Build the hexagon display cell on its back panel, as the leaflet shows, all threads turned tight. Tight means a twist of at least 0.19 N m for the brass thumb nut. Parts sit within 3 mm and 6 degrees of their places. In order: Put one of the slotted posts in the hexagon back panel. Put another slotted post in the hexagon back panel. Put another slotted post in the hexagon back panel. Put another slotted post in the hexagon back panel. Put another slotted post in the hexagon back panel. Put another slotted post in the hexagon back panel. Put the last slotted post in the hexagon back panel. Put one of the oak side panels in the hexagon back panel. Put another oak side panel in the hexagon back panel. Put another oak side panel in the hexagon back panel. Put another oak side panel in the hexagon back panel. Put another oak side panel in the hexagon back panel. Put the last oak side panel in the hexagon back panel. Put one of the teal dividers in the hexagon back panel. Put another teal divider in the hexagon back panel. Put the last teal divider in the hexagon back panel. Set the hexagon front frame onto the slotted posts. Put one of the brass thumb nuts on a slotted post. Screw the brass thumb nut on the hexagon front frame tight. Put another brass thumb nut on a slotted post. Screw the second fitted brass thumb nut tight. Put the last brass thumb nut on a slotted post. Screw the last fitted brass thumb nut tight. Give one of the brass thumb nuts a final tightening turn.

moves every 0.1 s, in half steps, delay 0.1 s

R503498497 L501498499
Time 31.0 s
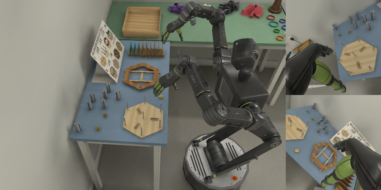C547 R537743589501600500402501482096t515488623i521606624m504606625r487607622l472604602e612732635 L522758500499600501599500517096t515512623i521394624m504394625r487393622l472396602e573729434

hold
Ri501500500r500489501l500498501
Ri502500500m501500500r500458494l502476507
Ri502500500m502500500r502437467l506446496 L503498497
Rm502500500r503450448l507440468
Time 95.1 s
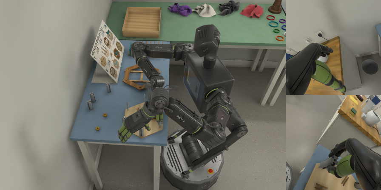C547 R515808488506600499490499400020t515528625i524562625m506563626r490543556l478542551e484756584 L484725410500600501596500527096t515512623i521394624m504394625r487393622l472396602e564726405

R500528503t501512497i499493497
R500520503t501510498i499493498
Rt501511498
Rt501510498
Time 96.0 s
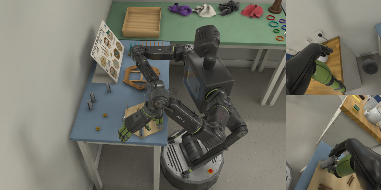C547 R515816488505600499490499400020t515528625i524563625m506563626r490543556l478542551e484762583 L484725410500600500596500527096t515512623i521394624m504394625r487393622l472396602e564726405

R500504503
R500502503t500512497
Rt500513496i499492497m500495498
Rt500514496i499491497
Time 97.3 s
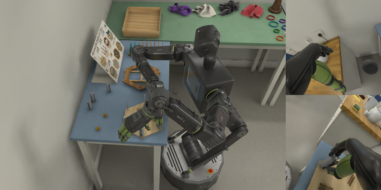C547 R515817488505600499490499400030t515523625i525568625m506568626r490543556l478541551e484762584 L484725410500600500596500527096t515512623i521394624m504394625r487393622l472396602e564726405

R504498501t500496500r500497504l500499503
Rr500498504l500500502
Rr500499505l501500502
R503488503
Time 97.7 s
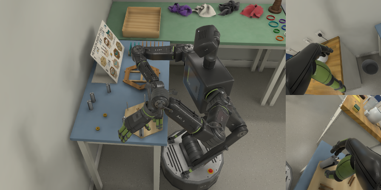C547 R515817488505600499490499400052t515513625i524580625m506580626r490540562l478539555e484762583 L484725410500600500596500527096t515512623i521394624m504394625r487393622l472396602e564726405

R503468503l500500502
R491450508r500500501l500500502
R476440515500504500500
R451446528500510500500
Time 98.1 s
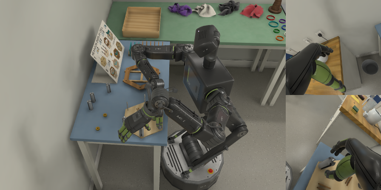C547 R515811489505600499490499400052t515513625i524580625m506580626r490540566l478539558e484759584 L484725410500600501596500527096t515512623i521394624m504394625r487393622l472396602e564726405

R427462543500514500500l500500501e510474562
R410480551501516501500
R404490554501516501500
R406496552501516501500
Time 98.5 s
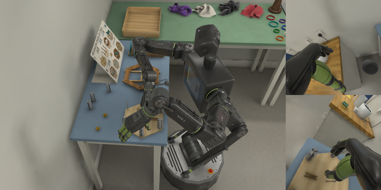C547 R500803497505600499481499402052t515513625i524580625m506580626r490540566l478539559e486753596 L484725410500600500596500527096t515512623i521394624m504394625r487393622l472396602e564725405

R407496551501518501500
R406498552501518501500
R406498552501518501500
R406498552501518501500
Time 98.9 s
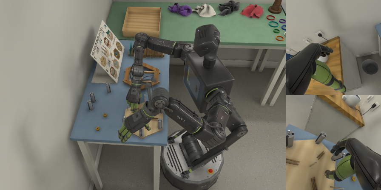C547 R479803507504600499468500405052t515513625i524580625m506580626r490540566l478539560e489754608 L484725410500600500596500527096t515512623i521394624m504394625r487393622l472396602e564726405

R407498554501516501500e511498523
R407498554501516501500
R406496552501518501500
R407496551501518501500
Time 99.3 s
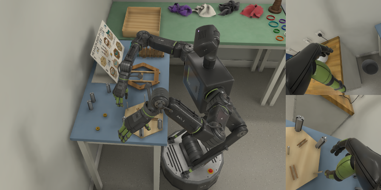C547 R455803520503600499455501411052t515513625i524580625m506580626r490540566l478539560e492755613 L484725410500600500596500527096t515512623i521394624m504394625r487393622l472396602e564726405

R406498552500518503500
R406498552500518503500
R406498552501516501500
R407500551501516501500e489500477
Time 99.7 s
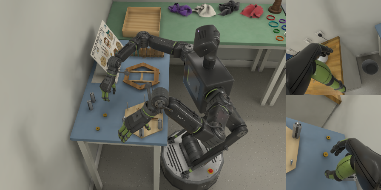C547 R436803530503600499444501417052t515513625i524580625m506580626r490540566l478539560e491756613 L484725410500600500596500527096t515512623i521394624m504394625r487393622l472396602e564726405

R409500549501518504500e488496470
R410498548501518504500
R419504545501516501500
R434504536500512503500
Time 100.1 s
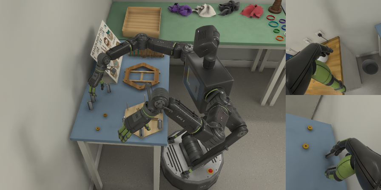C547 R416804541502600500434501425052t515513625i524580625m506580626r490540566l478539560e489757607 L484726410501600500596499527096t515512623i521394624m504394625r487393622l472396602e564727405

R454520528500508503500
R473526515500506503500
R490526507
R500518503
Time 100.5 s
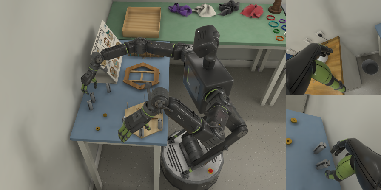C547 R404807546501600500429500429052t515513625i524580625m506580626r490540566l478539560e486759600 L484725410500600500596500527096t515512623i521394624m504394625r487393622l472396602e564726406

hold
hold
R503498500
hold
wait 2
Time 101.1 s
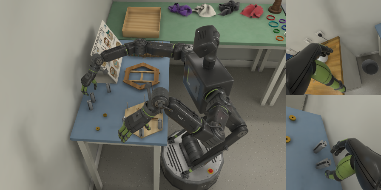C547 R404810547500600500429500430052t515513625i524580625m506580626r490540566l478539560e486761600 L484725410500600500596500527096t515512623i521394624m504394625r487393622l472396602e564726406

R504498499
hold
hold
hold
R504512501t500505500i500495500m501494500 Le501494496
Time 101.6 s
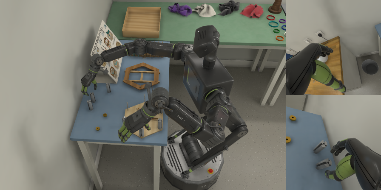C547 R404810546500600500429500430052t515513625i524580625m506580626r490540566l478539560e486761600 L484725410500600500596500527096t515512623i521394624m504394625r487393622l472396602e564726406

R504526501
R501530501t500505500i500495500m500494500
R503532500t500505500i500495500m500494500
R503522500500498500500t500505500i500495500m500494500
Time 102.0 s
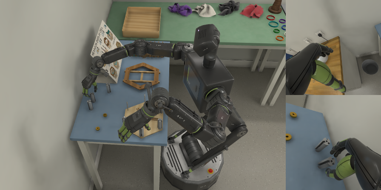C547 R404815546501600500429500430041t515518625i524575626m506574626r490540566l478539560e487762600 L484726410500600500596500527096t515512623i521394624m504394625r487393622l472396602e565725405

R504514501t500505500i500495500m500494500
R503506503t500505500i500495500m500494500
R501500501t500505500i500495500m500494500
Rt500506500i500494500m500494500
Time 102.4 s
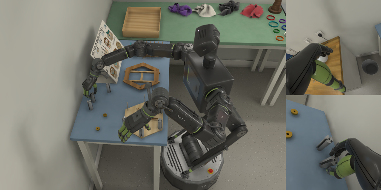C547 R404819546501600500430501429027t515525625i524568626m506566626r490540566l478539560e487764599 L484725410500600500596500527096t515512623i521394624m504394625r487393622l472396602e565725405

R503498500t500506500i500494500
Rt500501499i500494500m500499499
R504494501t500506498i500498499m500496498
R503478503t501512497i499497498m500494497r500500498l501500498
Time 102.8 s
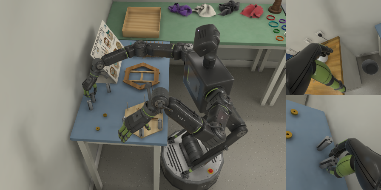C547 R404818546501600500430500429023t515525625i524563626m506564626r490540566l478539560e487764599 L484725410500600500596500527096t515512623i521394624m504394625r487393622l472396602e565725405

R501456501t502516496i499495498m500493497r500500497
R504434499r500500497l501501497
R509420497m499492497r500500497
R518406493i499493498r500500497l501501498e500454506
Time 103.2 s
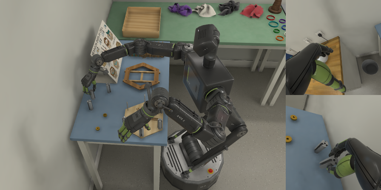C547 R404808546501600500430500429021t516527624i524564625m507563626r490540563l479539557e487761600 L484725410500600500596500527096t515512623i521394624m504394625r487393622l472396602e565725405

R533402488500498500500r500500497l500500498e507448516
R553412477
R570430469501496499500t500516496r500500497l500500498
R583448462500494500500l500501498
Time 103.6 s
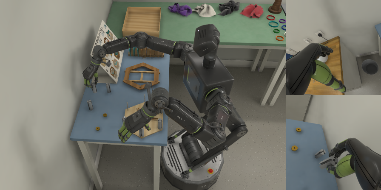C547 R415788541500600501431501428021t515527624i524564625m506563625r490540559l479540554e489749606 L484725410500600500596500527096t515512623i521394624m504394625r487393622l472396602e565725405

R591468459500494500500r500501498l500501498
R595486458499494499500r500501498l500501498
R597496456499494499500e511488520
R597498456500494500500e508482511
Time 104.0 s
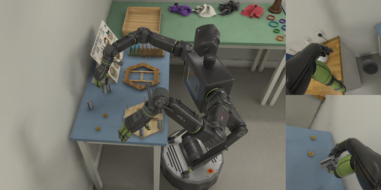C547 R435784532500600500434500425021t515528624i524564625m506563626r490541557l478541552e493746613 L484725410500600500596500527096t515512623i521394624m504394625r487393622l472396602e565725405

R598498455501494499500i499492498r499501499l500501499
R598498455500494497500
R598498455499494499500
R597498456500494500500r500502500
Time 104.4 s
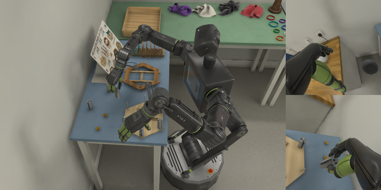C547 R454784523500600501437501423021t515528624i524564626m506563626r490542556l478542551e493744614 L484725410500600500596500527096t515512623i521394624m504394625r487393622l472396602e565725405

R597498456500492500500
R595498455499492499500
R594500456500494497500e489480469
R587502460500496500500e489478463
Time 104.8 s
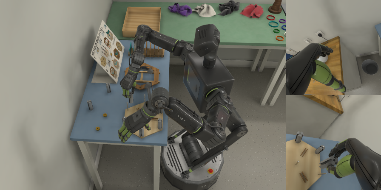C547 R474784513500600500441501419021t515528625i524563626m506563626r490543556l478542551e492742611 L484725410500600500596500527096t515512623i521394624m504394625r487393622l472396602e564725405

R577506467500496500500e491482464
R557516475500496497500e489498472
R536524485
R517526495500498500500
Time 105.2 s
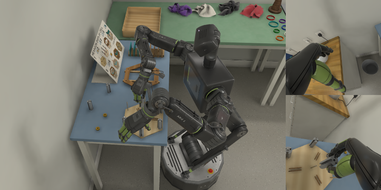C547 R489787506501600501443501418021t515528625i524563626m506563626r490543556l478542551e490738603 L485725410500600501596500527096t515512623i521394624m504394625r487393622l472396602e564725405

R507522502
R503510503
hold
hold
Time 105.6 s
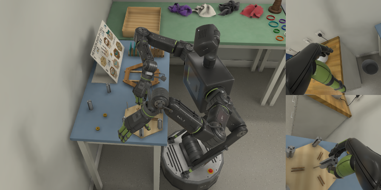C547 R490791506501600501443501418021t515528625i524563626m506563626r490543556l478542551e489741602 L484725410500600500596500527096t515512623i521394624m504394625r487393622l472396602e564725405

hold
hold
R499500504
hold
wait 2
